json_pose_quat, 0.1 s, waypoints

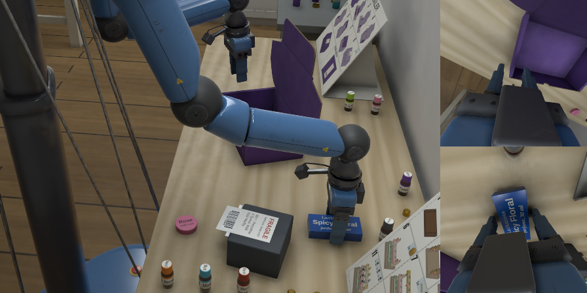R 503 -313 19, 0 0 -100, -33 -94 0, 78. L 426 206 137, 9 0 -100, 5 -100 0, 41. Base. Camera 20 -1084 851, 22 78 -58, 97 -25 2
{"right": {"position": [0.503, -0.313, 0.019], "rotation": [0.001, 0.986, -0.168, 0.001], "gripper": 0.078}, "left": {"position": [0.426, 0.206, 0.137], "rotation": [0.001, 0.999, 0.025, 0.043], "gripper": 0.041}, "base": [0.000, 0.000, 0.000]}

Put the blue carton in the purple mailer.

{"right": {"position": [0.503, -0.314, 0.019], "rotation": [0.000, 0.986, -0.165, 0.000], "gripper": 0.048}, "left": {"position": [0.427, 0.206, 0.137], "rotation": [0.001, 0.999, 0.025, 0.045]}, "base": [0.000, -0.001, -0.001]}
